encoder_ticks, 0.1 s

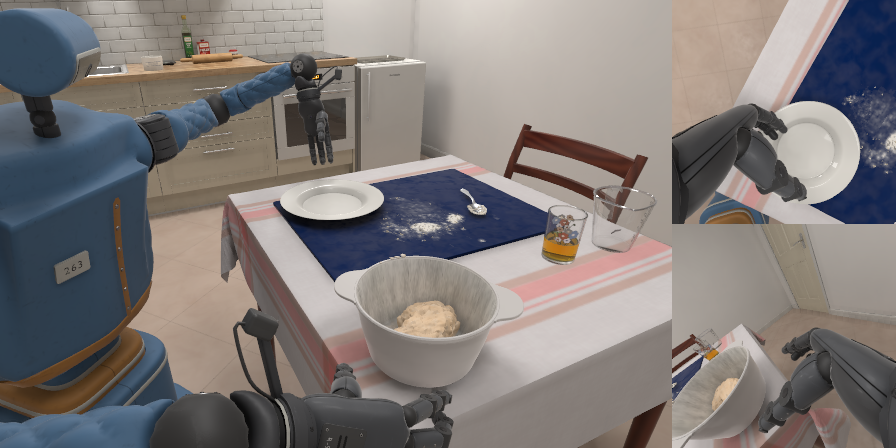R joints 89 35 -57 61 -76 46 -144, 800 -172 103, 0 89 -46, 99 -6 -11, 96, tips 17 -9 123, 29 103 125, 6 103 125, -18 103 121. L joints 118 103 -77 101 106 -99 113, 442 542 143, 39 -72 -58, 11 -58 80, 80, tips 16 2 124, 28 -95 125, 6 -95 125, -17 -95 121. Torso joints 133. Camera 874 -521 481, -32 84 -44, 94 34 -2
3063,2449,1397,2741,1184,2572,404,96,17,-9,123,29,103,125,6,103,125,-18,103,121,3394,3223,1174,3193,3250,921,3329,80,16,2,124,28,-95,125,6,-95,125,-17,-95,121,133

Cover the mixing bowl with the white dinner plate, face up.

3064,2450,1397,2741,1184,2572,404,96,17,-9,123,29,103,125,6,103,125,-18,103,121,3373,3266,1164,3140,3268,918,3331,81,17,2,124,28,-95,125,6,-95,125,-17,-95,121,133
